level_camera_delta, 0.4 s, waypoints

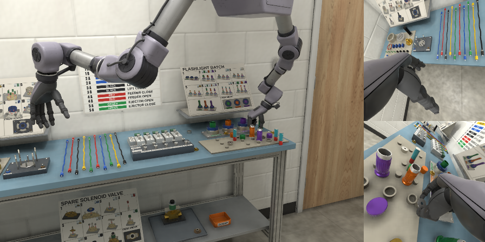R 390 516 1553, 0 100 0, -100 0 -4, 14, tips 15 25 125, 22 64 126, 5 43 74, -11 40 66, -27 38 59. L -431 260 963, 32 93 -19, 78 -37 -51, 96, tips 15 12 123, 26 -105 124, 5 -106 125, -16 -106 122, -40 -102 103. Base. Camera 1402, -1 28 96, 100 3 0

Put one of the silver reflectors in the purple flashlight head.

R487458522500512500486t501510498i499491497m500500495r500500495l500500497 L500500500 B500500500
